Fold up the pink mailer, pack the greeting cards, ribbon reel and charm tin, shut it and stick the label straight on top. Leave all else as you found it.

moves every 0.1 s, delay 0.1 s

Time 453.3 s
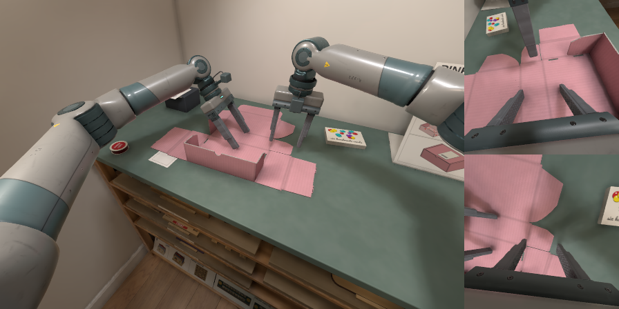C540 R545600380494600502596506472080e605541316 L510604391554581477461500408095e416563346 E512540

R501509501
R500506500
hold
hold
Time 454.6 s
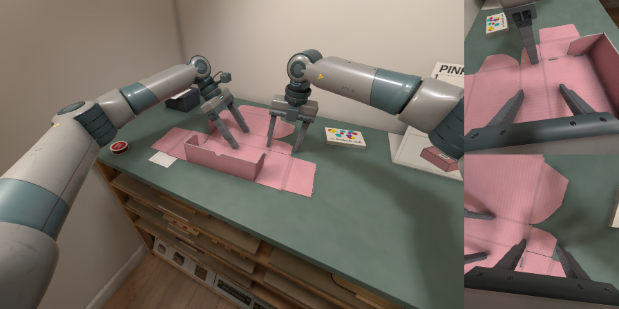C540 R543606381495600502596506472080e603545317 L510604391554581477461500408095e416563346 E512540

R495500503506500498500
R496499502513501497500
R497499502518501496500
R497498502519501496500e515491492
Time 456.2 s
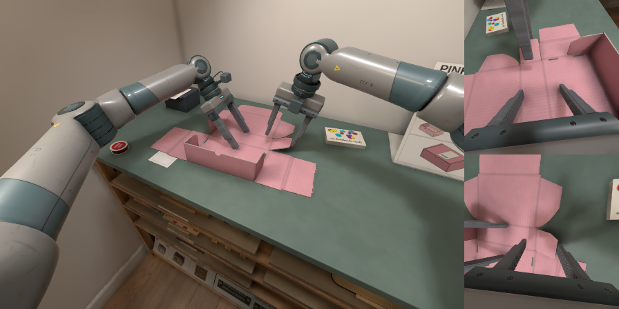C540 R540596383480597510589523460081e610543314 L510604391554581477461500408095e415563346 E512540

R487482505498498500500
R489486504498499496495
R491490504497500492500
R492495504495500489495
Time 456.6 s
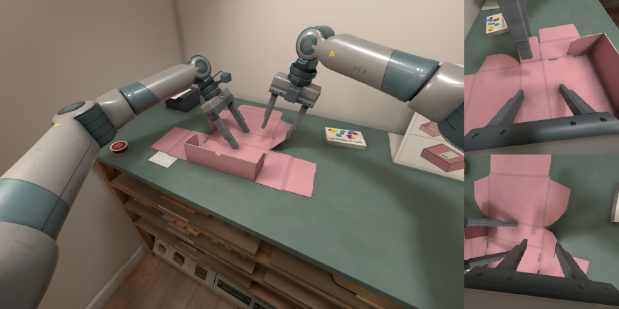C540 R536591385483598507590519461075e602539316 L510604391554581477461500408095e416563346 E512540

R493502504495500487500
R494511504494500487495
R500526507492500492500
R506537511490500497495
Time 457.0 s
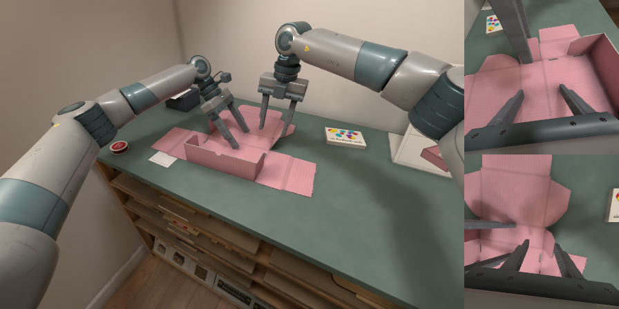C540 R534594387497600500592503461066e589537321 L511604391554581477461500408095e416563346 E512540

R511533511491500500500
R511519508495500501495
R508506504
R505501502501500500495
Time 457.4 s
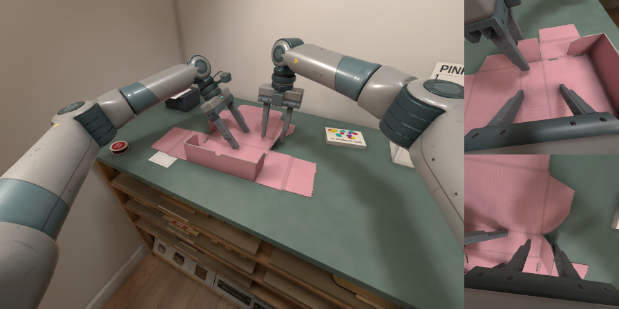C540 R537602389496600491592500460056e584542323 L510604391554581477461500408095e416563346 E512540

hold
R501500500500500500495
R501500500500500500500
R500501500500500500495
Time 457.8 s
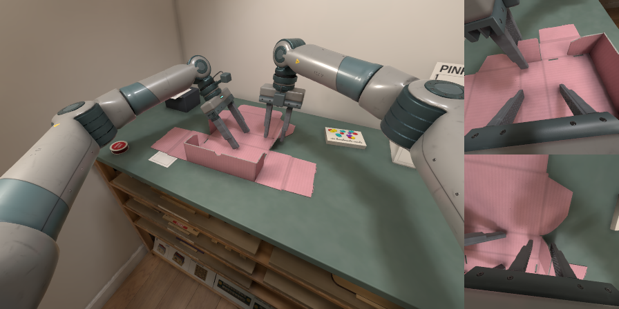C540 R538602390497600492592500460046e584542323 L510604391554581477461500408095e416563346 E512540

hold
R500501500500500500495
R501500499
R501500499500500500495
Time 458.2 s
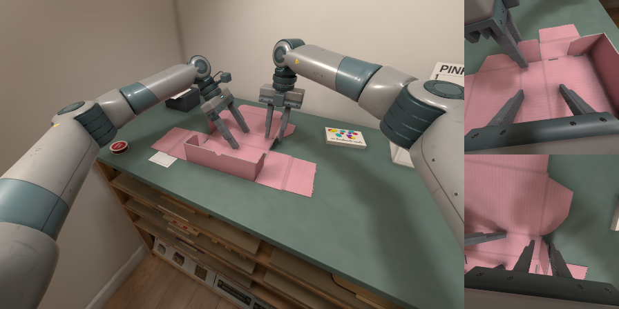C540 R538602390497600492592500461037e584542323 L510604391554581477461500408095e416563346 E512540

hold
R501500500500500500495
hold
R500500500500500500495
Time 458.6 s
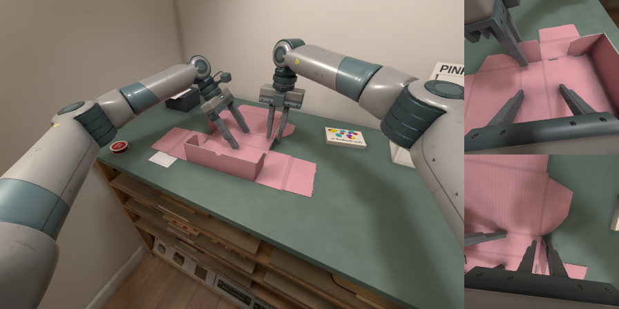C540 R538602390497600492592500461027e584542323 L510604391554581477461500408095e416563346 E512540

hold
R500500499500500500495
hold
R501500500500500500495
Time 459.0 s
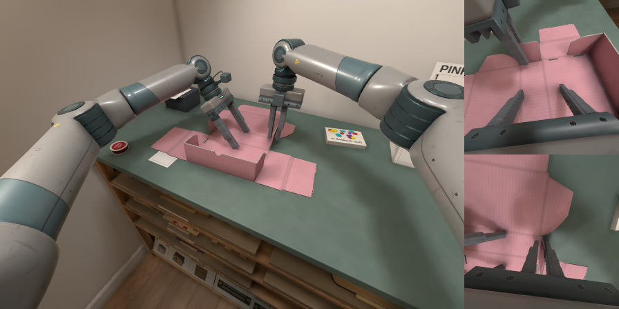C540 R538602390497600492592500461017e584542323 L510604391554581477461500408095e416563346 E512540

R501500500
R501500500500500500497
hold
R501500500500500500497
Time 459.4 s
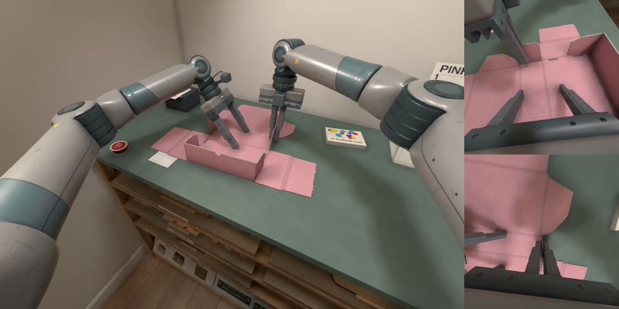C540 R538602390497600492592500461009e584542323 L510604391554581477461500408095e416563346 E512540

hold
R501500499500500500497
hold
L500511497500500502495
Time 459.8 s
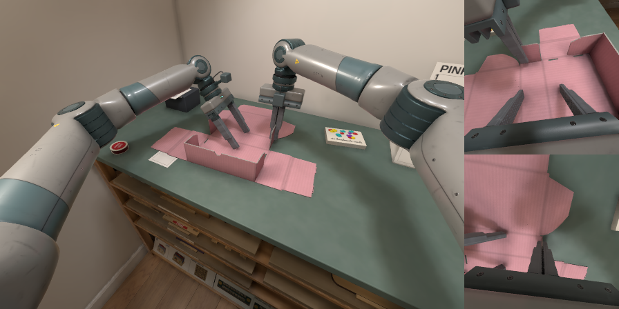C540 R538602390497600492592500461003e584542323 L511604391554581477461500408095e416563346 E512540

R501500499500500500505 L499498490500500501500
L496485480499500500495
L493482463499500499495
L489483450499500498495e462497487
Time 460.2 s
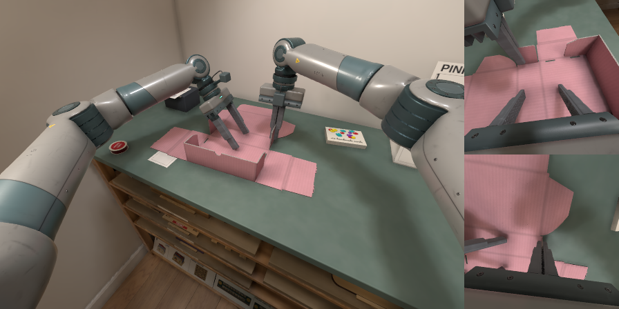C541 R537602389496600492592500461003e584542321 L509601384554581476461500408085e411562344 E512540

R501500498 L487492443499500498495e459503484
L487498444499500498495e461505483
L490506455499500499495
L494513470498500499495
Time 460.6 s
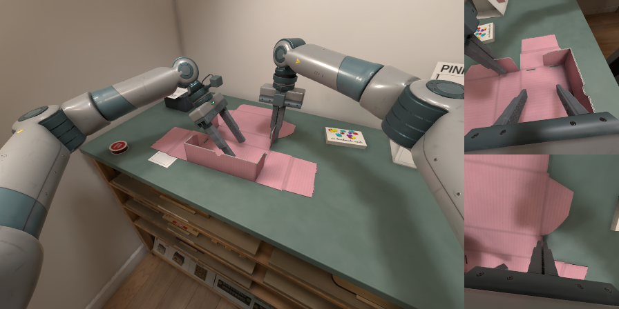C541 R538602389496600492592500461003e585542322 L505600367556580477461501408075e397563338 E512540

L497516483498501499495
L499515492499501499495
L500512497500501499494
R501499498 L501511498499500500500
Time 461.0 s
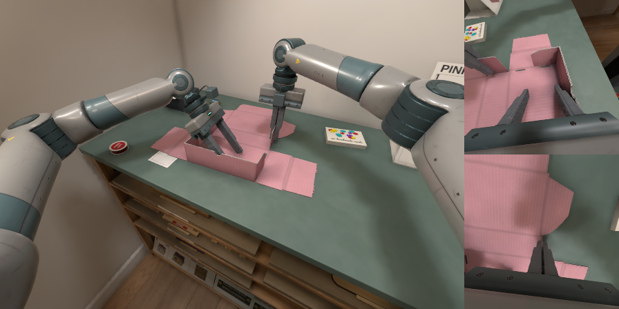C541 R538602390497600492592500461003e585542322 L504604363557578476461500408064e394566336 E512540

R499496495 L501512499
R498493492
R496489488501500499500
R494487485502500499500
